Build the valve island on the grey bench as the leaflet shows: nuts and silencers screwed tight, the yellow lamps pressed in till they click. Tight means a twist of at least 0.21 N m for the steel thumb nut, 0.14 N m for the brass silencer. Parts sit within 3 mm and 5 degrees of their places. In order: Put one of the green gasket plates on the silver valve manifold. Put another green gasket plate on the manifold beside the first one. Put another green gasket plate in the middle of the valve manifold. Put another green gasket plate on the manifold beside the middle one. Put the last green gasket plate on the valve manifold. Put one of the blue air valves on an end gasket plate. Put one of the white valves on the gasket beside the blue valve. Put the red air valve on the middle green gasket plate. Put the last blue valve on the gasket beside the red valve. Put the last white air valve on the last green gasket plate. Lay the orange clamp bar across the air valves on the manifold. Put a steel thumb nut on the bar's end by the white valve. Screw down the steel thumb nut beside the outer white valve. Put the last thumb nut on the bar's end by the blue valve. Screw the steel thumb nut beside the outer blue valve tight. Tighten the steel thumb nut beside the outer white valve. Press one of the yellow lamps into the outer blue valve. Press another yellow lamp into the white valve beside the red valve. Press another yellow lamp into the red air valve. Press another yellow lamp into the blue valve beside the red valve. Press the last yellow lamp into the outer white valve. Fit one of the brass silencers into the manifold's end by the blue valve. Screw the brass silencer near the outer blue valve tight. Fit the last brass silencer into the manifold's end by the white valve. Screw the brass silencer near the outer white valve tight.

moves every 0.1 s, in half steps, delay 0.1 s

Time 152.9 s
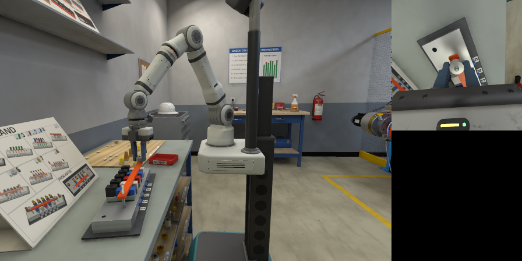C510 R448565444500600500594500467026e499442490

hold
R500500500500504500500
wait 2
R500500500500500500515
R500500500500500500509
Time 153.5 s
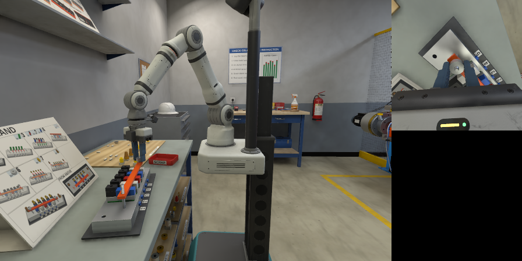C510 R448565444500600500585500448026e499442490

hold
hold
R500498500500492500500
R500498500500450500500
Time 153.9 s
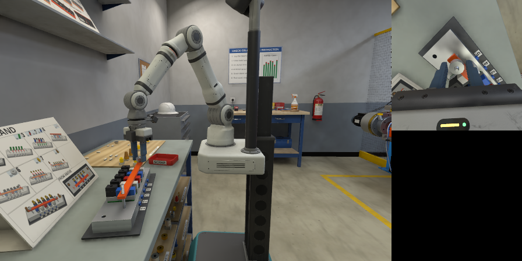C510 R448565444500600500585500448035e499442490

R500500500500406500500
R500500500500386500500
R500500500500384500500
R500500500500382500500
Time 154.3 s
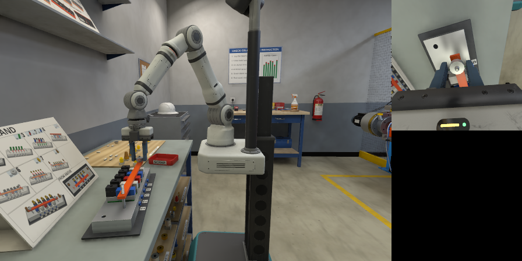C510 R448565444500600500600500502035e499442490

R500500500500382500500
R500500500500382500500
R500498500500382500500
R500498500500382500500
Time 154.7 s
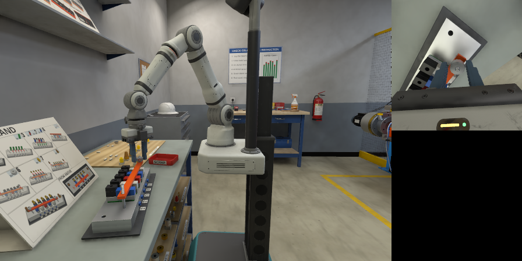C510 R448565444500600500562500579035e499442490

R500500500500382500500
R501500502500382500500
R501500502500382500500
R500500500500382500500
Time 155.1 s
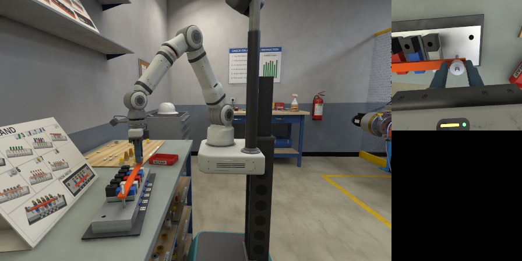C510 R448565444500600500479500598035e499442490

R500500500501382502500
R500500500501382502500
R500500500500382500500
R500500500500382500500
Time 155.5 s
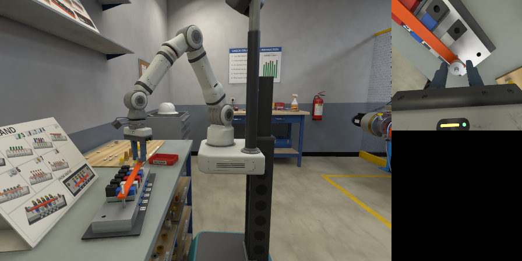C510 R448565444500600501411499546035e499442490

R500500500500384500500
R500498500500384500500
R500498500500382500500
R500500500500382500500
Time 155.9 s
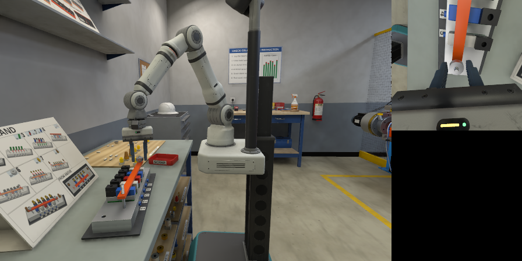C510 R448565444500600500408500461035e499442490

R500500500500382500500
R500500500500382500500
R500500500500382500500
R500500500500382500500
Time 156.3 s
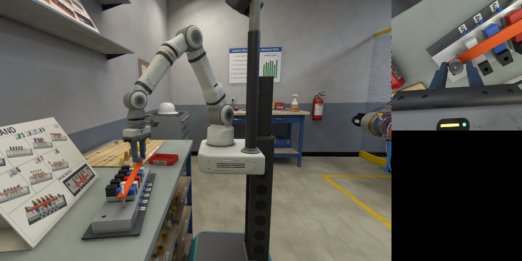C510 R448565444500600501471501404035e499442490

R500500500500390500479
R501500502500430500500
hold
hold
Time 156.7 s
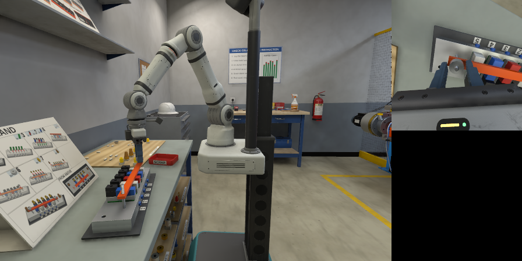C510 R448565444500600501543501410035e499442490

hold
hold
R500498500500508500500
R500498500500548500500
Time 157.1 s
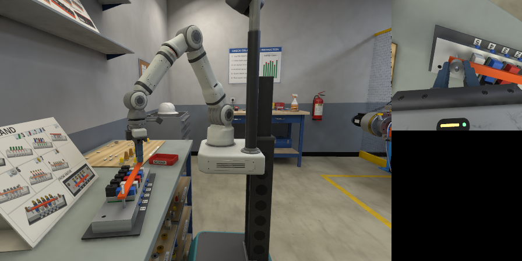C510 R448565444500600501544501410026e499442490

R500498500500592500500
R500500500500614500500
R500500500500618500500
R499500498500618500500
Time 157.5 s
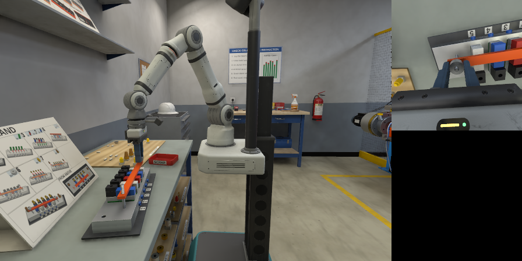C510 R448565444500600501489501401026e499442490

R499500498500618500500
R499500498500618500500
R499500498501618502500
R499498498500618500500
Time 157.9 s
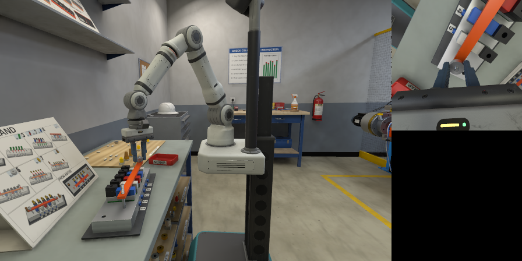C510 R448565445500600500416501445026e499442490

R499498498500618500500
R499498498500618500500
R499498498500618500500
R499498498500618500500
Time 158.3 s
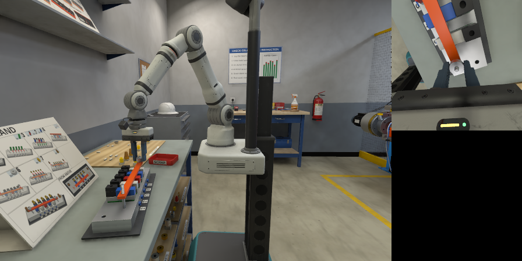C510 R448565445500600501404500530026e499442490

R499498498500618500500
R499498498500618500500
R499498498500618500500
R499500498500618500500
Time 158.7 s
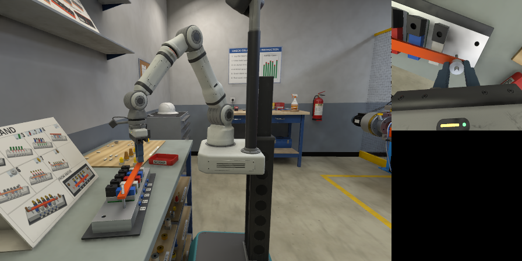C510 R449565444500600501462499592026e499442490

R497500500500618500500
R497500500500618500500
R497500500501618502500
R497500500501618502500
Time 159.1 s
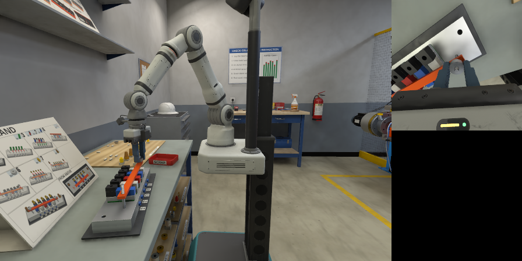C510 R449565444501600500547499588026e499442490

R497500500500618500500
R497500500500618500500
R497500500500618500500
R498498501500618500500
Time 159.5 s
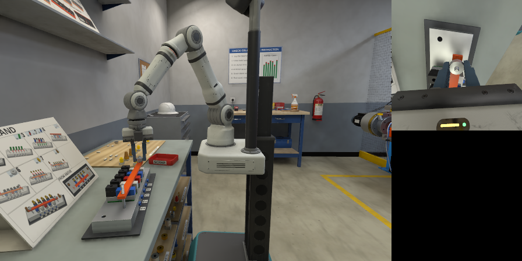C510 R448565444500600500598500520026e499442490

R498498501500610500500
R500498500500570500500
hold
hold
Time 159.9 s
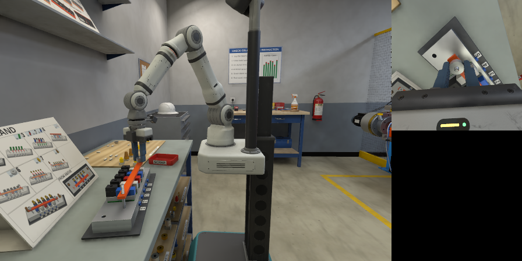C510 R448565444500600500586500449026e499442490

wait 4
R500496500
hold
hold
R500496500500500500515
R500496500500500500509
hold
hold
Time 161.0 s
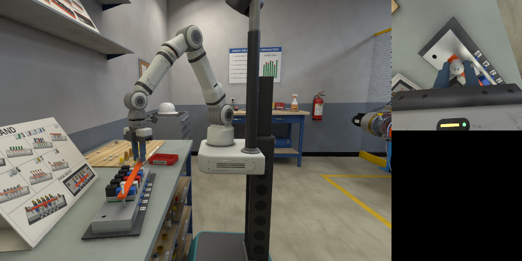C510 R448565444500600500585500448027e499442490

R500500500
hold
R500500500500474500500
R501500502500428500500
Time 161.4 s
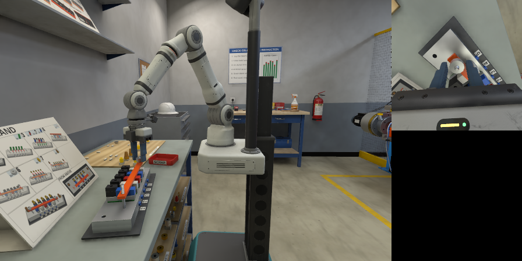C510 R448565444500600500587500450035e499442490

R501500502500394500500
R500500500500384500500
R500500500500382500500
R500500500500382500500
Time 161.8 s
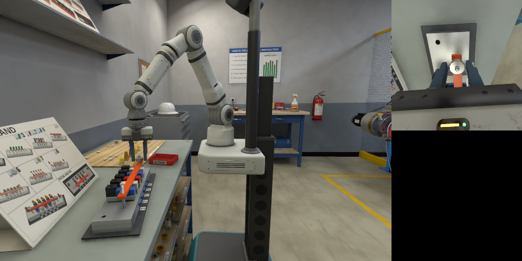C510 R448565444500600500597500524035e499442490

R500500500500382500500
R500500500500382500500
R500500500500382500500
R500500500500382500500
